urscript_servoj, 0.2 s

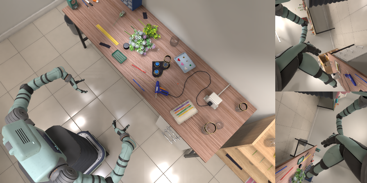R joints 23 43 -3 106 121 -87 -87, 479 -202 307, 71 41 -57, -50 87 0, 81, tips 13 -10 103, 18 89 104, 3 90 105. L joints 25 51 -11 106 122 -76 -91, 478 199 307, 71 -41 -57, 50 87 0, 81, tips 13 10 103, 18 -89 104, 3 -90 105. Torso joints 327. Base. Camera 371 -450 1753, 23 22 -95, 71 -70 1
servoj([0.4081, 0.7463, -0.0542, 1.8453, 2.1083, -1.5252, -1.5171]) # right
rq_move(0) # right
set_thumb([0.013, -0.010, 0.103]) # right
set_index([0.018, 0.089, 0.104]) # right
set_middle([0.003, 0.090, 0.105]) # right
servoj([0.4325, 0.8837, -0.1889, 1.8580, 2.1361, -1.3319, -1.5933]) # left
rq_move(0) # left
set_thumb([0.013, 0.010, 0.103]) # left
set_index([0.018, -0.089, 0.104]) # left
set_middle([0.003, -0.090, 0.105]) # left
set_torso([0.327])
set_base([0.000, 0.000, 0.0000])

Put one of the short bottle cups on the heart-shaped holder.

servoj([0.4095, 0.7457, -0.0544, 1.8401, 2.1105, -1.5267, -1.5198]) # right
servoj([0.4357, 0.8822, -0.1914, 1.8549, 2.1349, -1.3323, -1.5927]) # left
set_middle([0.003, -0.089, 0.105]) # left
set_base([0.036, -0.026, -0.0029])
